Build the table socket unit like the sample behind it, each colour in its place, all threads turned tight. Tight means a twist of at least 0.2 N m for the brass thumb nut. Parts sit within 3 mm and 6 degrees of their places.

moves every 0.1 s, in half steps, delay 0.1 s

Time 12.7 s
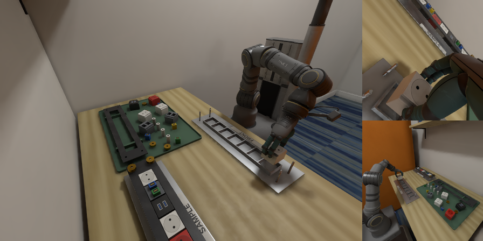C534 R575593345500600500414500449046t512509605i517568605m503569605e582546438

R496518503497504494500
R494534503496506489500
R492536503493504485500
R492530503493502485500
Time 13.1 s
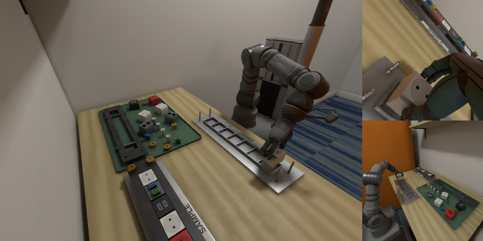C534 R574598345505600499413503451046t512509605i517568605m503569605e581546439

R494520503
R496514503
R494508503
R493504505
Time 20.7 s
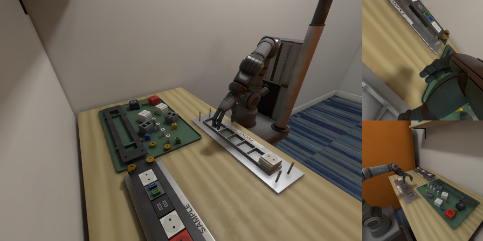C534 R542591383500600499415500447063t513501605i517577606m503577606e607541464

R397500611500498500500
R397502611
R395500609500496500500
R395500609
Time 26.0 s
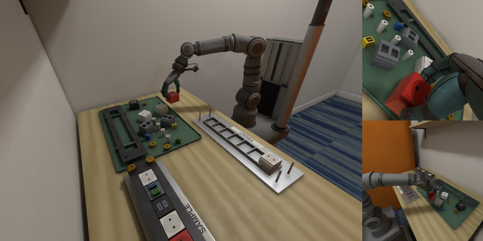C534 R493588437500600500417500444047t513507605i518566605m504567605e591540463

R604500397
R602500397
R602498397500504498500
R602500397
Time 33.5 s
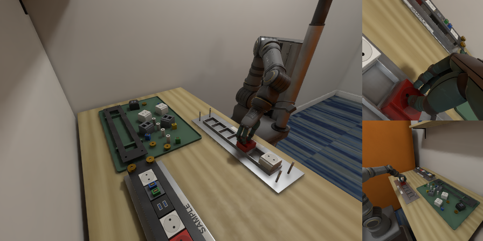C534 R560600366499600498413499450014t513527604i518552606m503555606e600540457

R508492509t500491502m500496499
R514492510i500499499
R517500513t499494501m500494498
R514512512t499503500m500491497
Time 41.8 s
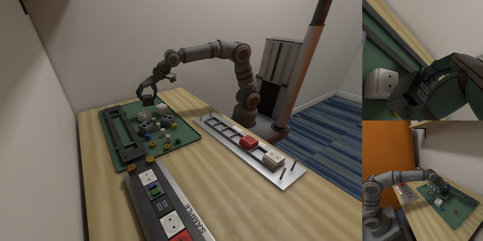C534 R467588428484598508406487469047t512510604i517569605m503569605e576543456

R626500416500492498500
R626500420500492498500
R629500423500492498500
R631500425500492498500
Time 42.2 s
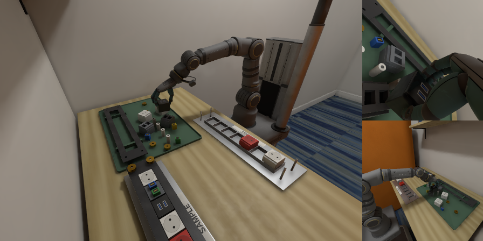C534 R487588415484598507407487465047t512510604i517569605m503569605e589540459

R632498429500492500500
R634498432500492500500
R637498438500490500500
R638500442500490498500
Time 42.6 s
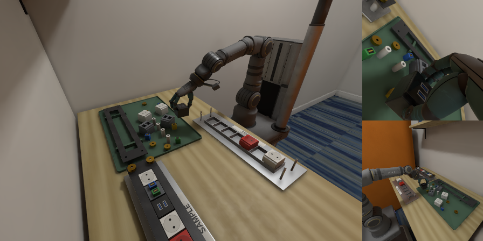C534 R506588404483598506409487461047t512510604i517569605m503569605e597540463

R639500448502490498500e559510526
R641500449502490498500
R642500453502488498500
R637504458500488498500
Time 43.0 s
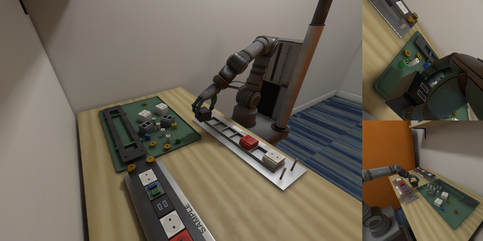C534 R528588395483598506411487457047t512510604i517569605m503569605e607542468

R613524471500488498500
R580540482
R545540490500494498500
hold
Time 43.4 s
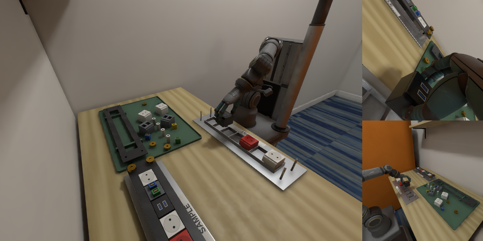C534 R547590390483598505414488451047t512510604i517569605m503569605e613544472

hold
hold
hold
hold
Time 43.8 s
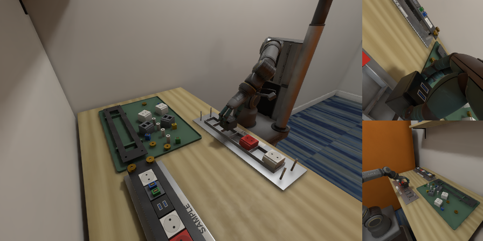C534 R550594389484599504414488450047t512510604i517569605m503569605e614544472

R505516507499496494500
R512532512496492487500
R510536512495492485500
R503530508493494485500
R497522505496498489500
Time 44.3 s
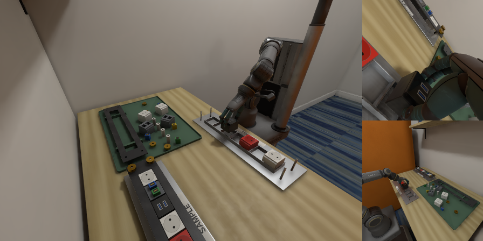C534 R552598390489599502415492447047t512510604i517569605m503569605e614544474

R494516503
R494510501
R492504501
R490502504
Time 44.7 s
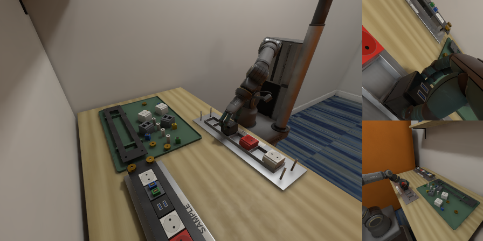C534 R552600390493600501415495447047t512510604i517569605m503569605e613544474

R492502503500500502500
R496502501501500506500m501492499
R500504500503500508500
R502506500504500510500
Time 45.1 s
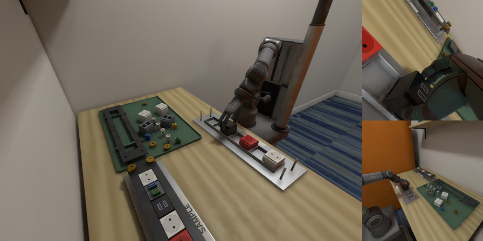C534 R551601391492600501416494447047t513510605i517568605m503569605e613544474

R502506500504500510500
R502506498504500510500
R504506497
hold
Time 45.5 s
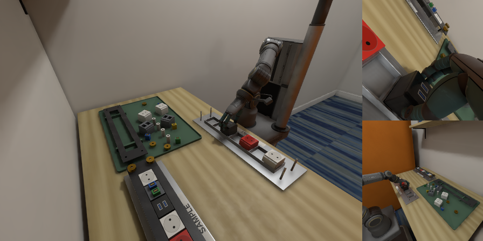C534 R551601391487599503416491447047t513510605i517569605m504570606e615544474

hold
hold
hold
Rt500514498i500492499m500496499
R500502500t501500500i500499500m500499500
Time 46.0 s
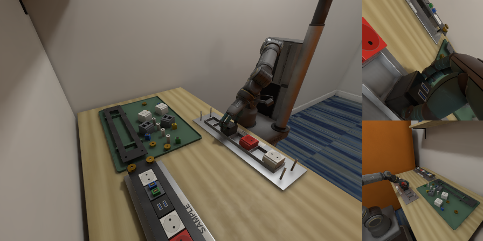C534 R552602390486599503416490447048t512509604i517570605m503570605e615544473

Rt500499500i500501500m500501500
Rt500498500i500501500m500501500
R498500500t500498500i500502500m500502500
R498496500t500497500i500502500m500503500
R498484500t500494500i500506500m500506500
R498472500t500495500i500505500m500504500
R498462500t500497500i500502500m500502500
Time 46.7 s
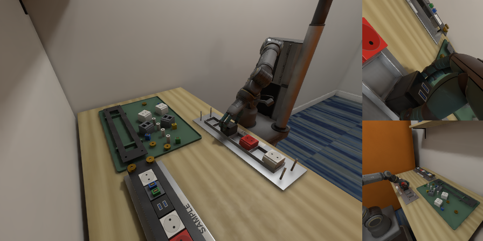C534 R552601390486599504416490447057t512505604i517574605m503575606e615544474

R498462500t500504500i500497500m500497500
R496470499499502492500t500510500i500491500m500491500
R489484498495504485500t500512500i500489500m500488500
R487494496494506479500t500511500i500489500m500488500
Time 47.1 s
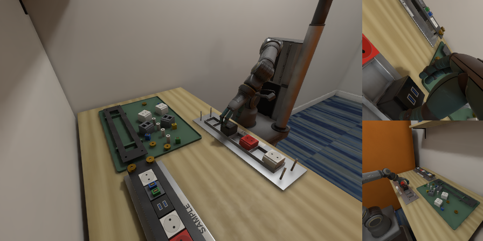C534 R552596390486599503416490447054t512506605i517573606m503573606e615545474

R485498496494506477500t500511500i500488500m500487500
R489498498495504483500t500510500i500487500m500487500
R494502499t500510500i500494500m500494500
R496508499t500503500i500494500m500495500
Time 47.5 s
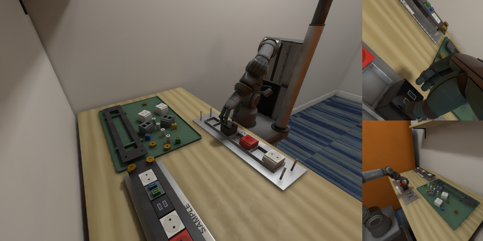C534 R550595390498600501414498449026t512520605i517558606m503557606e612543473

R498518500t500504500
R498524500t501504499i500495499m500496499
R498528500t502516495i500489496m500493497
R498534500t500504499i500498499m500499499
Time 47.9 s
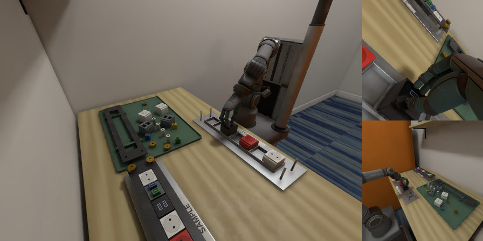C534 R550597390499600500414499450015t513525605i517552606m503552606e611543473

R496538501t499500501i500503501m500502501
R496542501
R496542503t498492503m500504502
R496540503t498491503
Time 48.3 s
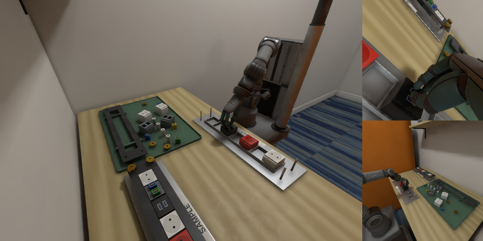C534 R551599389499600499414499449005t514533602i517551605m504549604e611543472

R496536503504502497500t497489503m500504502
R496520503t497488503m500505502
R496506503t497488503
R501494506t497487503i501501500m500506502
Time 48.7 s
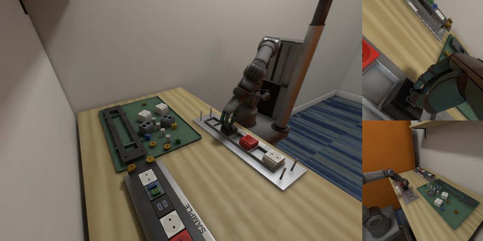C534 R551599389500600499413499450006t514532603i517551605m504550604e611543472

R508488509t496486503i501502500m500506502
R514494512t496487503i500501500m500504502
R514504512m500499500
R509516507t501503499m500497499
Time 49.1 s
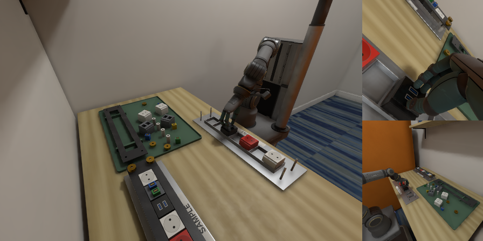C534 R551599390500600500413500450021t511520606i518552605m504555606e612543473

R505526503t502508498m500497499
R500532502t502508498m500497499
R500534502t502506499
R500536502t502512497i500496499m500499500
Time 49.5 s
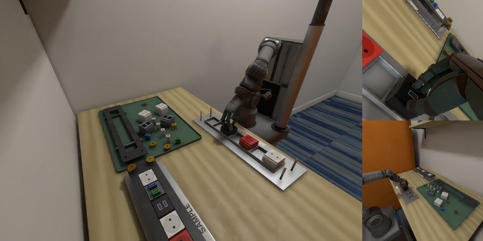C534 R552599391499600499413499450019t511522605i517552605m504553604e613544474

Rt502513497i500495499m500499500
Rt502514496i500495499
R500532502t502513496i500495499
Rt502514496i500494499m500499500
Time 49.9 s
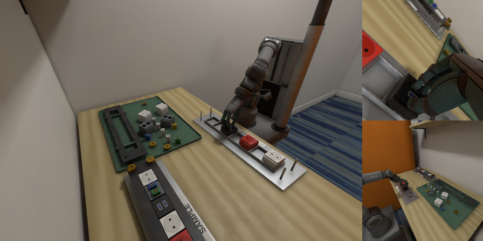C534 R553600391498600498413498450015t512524605i517551604m504551604e613544474

Rt502516496
R500530502t502516495i500494498
R500520502t503517495m500499500
R498510500t503517495i500496499
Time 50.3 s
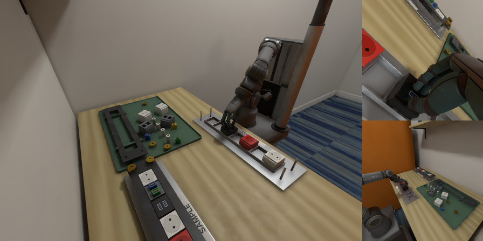C534 R553600391499600499413499450009t511526604i517545602m504550603e613544474

R496498499t504516495m500499501
R491486497
R481464497500498500500t503510497i500503501m500502501
R463444498t502499500i500511503m500507502
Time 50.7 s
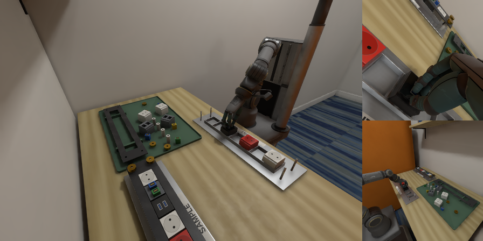C534 R553600391500600501413501450005t511529604i517543602m504549603e613544474

R427444498500496500500t500488502i500516503m500510502
R392458500500494500500t499485502
R366476501
R354490499500494500500t500495500
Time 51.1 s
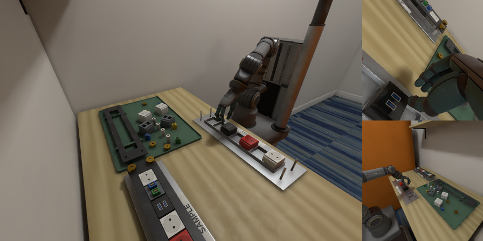C534 R544592391500600500414501449021t513524604i517557605m504558605e609542472

R348498500500494502500
R346500500498494502500
R346502502498494502500
R348502502498494502500
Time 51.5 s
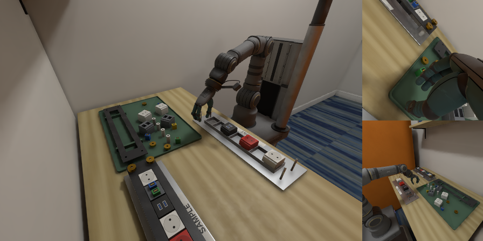C534 R518591391501600500416501445028t513519604i517559605m504559605e593540460

R348502502500494502500
R352502501500494502500
R366508501
R391514501498496502500
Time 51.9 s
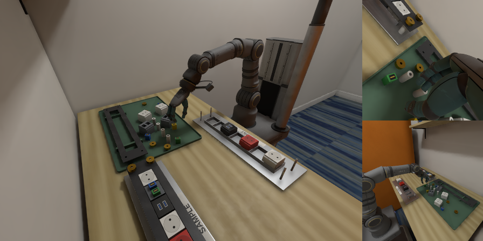C534 R497591391500600501418501443028t513519604i517559605m504559605e581542453

R427514500
hold
hold
R496500501500500500500
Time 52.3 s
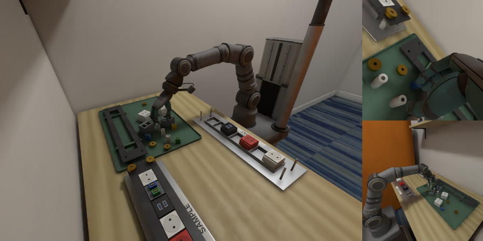C534 R483593391500600500419500441028t513519604i517559605m504559605e571546448

R498500502
hold
R500504502
R500518500
R502536500500498500500
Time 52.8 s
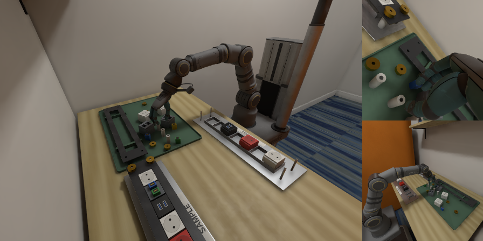C534 R483593391500600500419500441028t513519604i517559605m504559605e570546448

R502552500
R500556502
R500550502
R500542502t500502500i500498500m500497500
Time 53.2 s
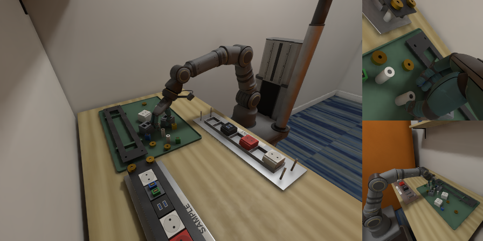C534 R483602391500600500420500441028t513519604i517559605m504559605e570546448

R500530500t500505500i500496500m500495500
R500520500i500496500m500495500
Rt500504500i500496500m500495500
Rt500503500i500496500m500495500
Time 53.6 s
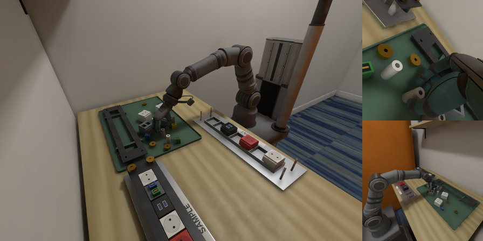C534 R483605391500600500419500441020t513523604i517556605m504555605e569547448

Rt500503500i500496500m500495500
Rt500503500i500495500m500495500
Rt500504500i500495500m500495500
Rt500502500i500495500m500500499
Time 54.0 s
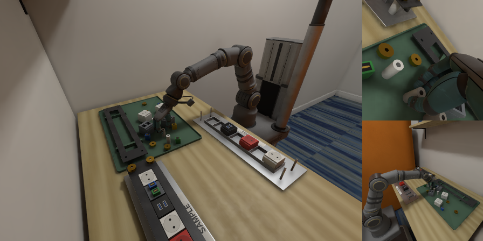C534 R483606391500600500420500441011t513526604i517550606m503549606e569547448

Ri500499499m500498499
Rt500506498i500497498m500497498
R498496502t501507498
R498470502i500496499
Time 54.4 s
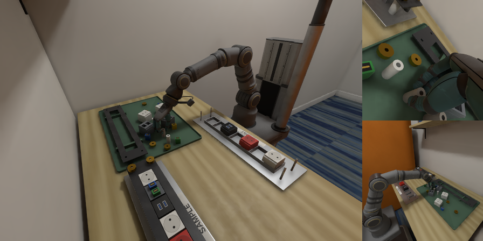C534 R483606391500600500420500441010t513527604i518550605m503549605e569547448

R504440499500498500500t500507498i500496499m500496499
R527416489500490500500
R554410474500484500500
R587424461500478500500
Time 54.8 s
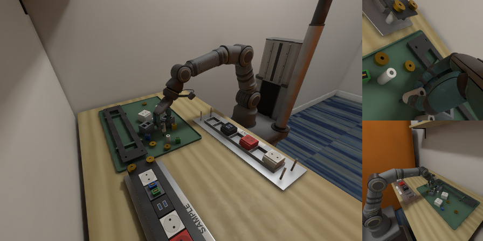C534 R485597390500600500421500439009t513527604i518549605m503549606e571546448

R609446451500474500500
R625468446500474498500
R630484443500474498500
R634492441500474498500
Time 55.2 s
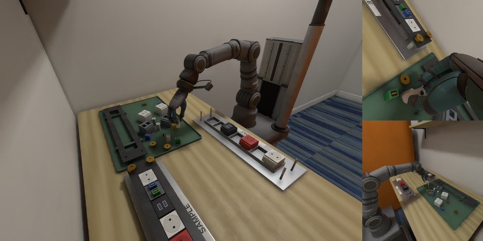C534 R502588382500600500430500429009t513528604i518549605m503549606e579543451

R634496441500472500500t500507498i499496499m501496498
R634498442500472500500
R634500442500472500500
R634500441500474498500
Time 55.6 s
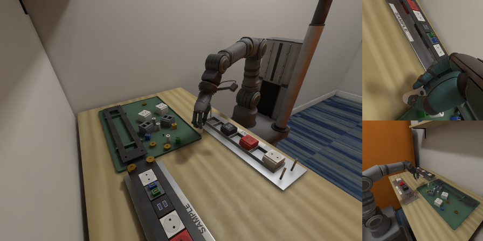C534 R523588373499600500441500419009t513528604i517549605m504549606e587541455

R634500441500474498500t500509497i500495498m500495498
R632500441500474498500t500510497
R632500443500474500500
R632500441500474500500
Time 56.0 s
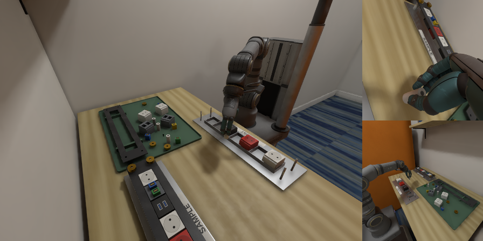C534 R547588362500600500455500411008t513528604i518548605m503549606e592540456

R634500441500472500500t499508498i500497499
R634500441500472498500t499506498
R634498441500472498500t499508498
R632498443500474498500i499496499
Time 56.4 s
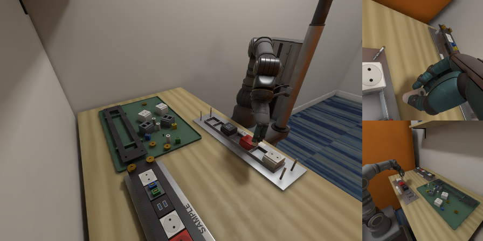C534 R569588352499600500469500405008t513528604i518548605m503549606e592541454

R630500443500474500500t500510497
R615506450500476500500
R596512457500480500500t500508498
R562510473498486498500t500507498i500497499
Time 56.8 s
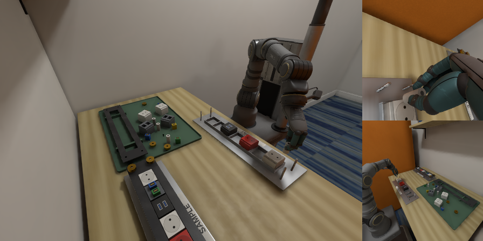C534 R588589344499600501482501402008t513528604i518548605m503549606e591542448

R532506486t499506498
R511502496
hold
hold
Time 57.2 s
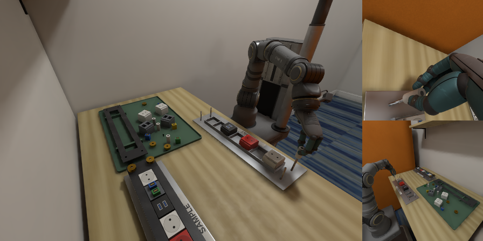C534 R592590342500600500485500401009t513527604i518548605m503549606e591542447

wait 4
R496498503
hold
hold
hold
R498504500499500504500
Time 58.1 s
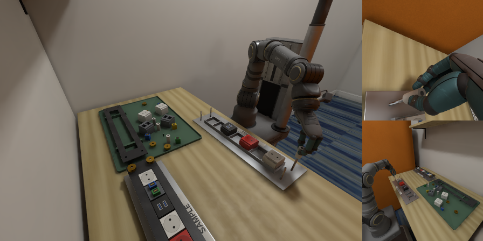C534 R592590342500600500485500401009t513527604i518548605m503549606e591542447

R500510500499500506500
R500512500499500506500
R500512500
R498510500
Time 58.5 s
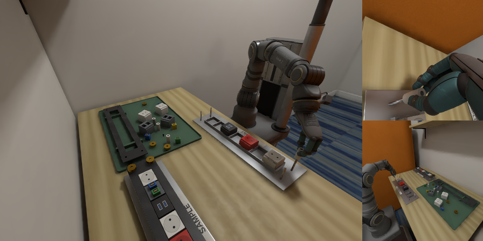C534 R592591342497600499485499401009t513527604i518548605m503549606e591542447

R498510500
R498510500
R498510500
R498508500
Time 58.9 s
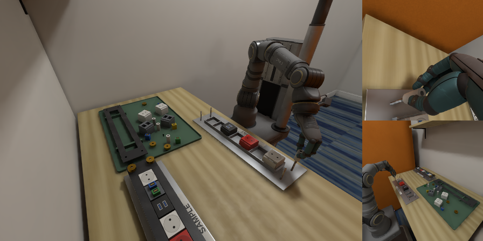C534 R592593341497600499485499401009t513527604i518548605m503549606e591542447

hold
hold
hold
hold
R498510502
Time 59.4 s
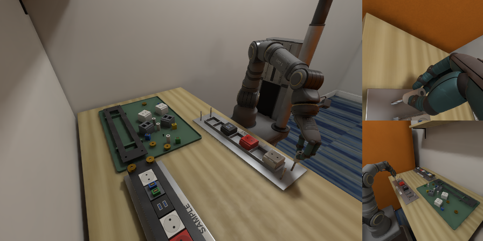C534 R592594341497600499485499401009t513527604i518548605m503549606e591542446

R498520502
R498536502
R498544502
R498544500
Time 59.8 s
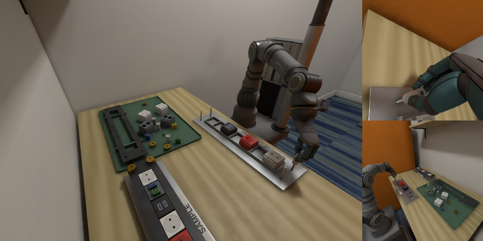C534 R592599342497600499485499401009t513527604i518548605m503549606e591542446

R498540500t500505498i500498499m501497498
R498530500t500502500i500499500m500499500
R498522500t500499500i500501500m500501500
R498510502t500499500i500501500m500501500
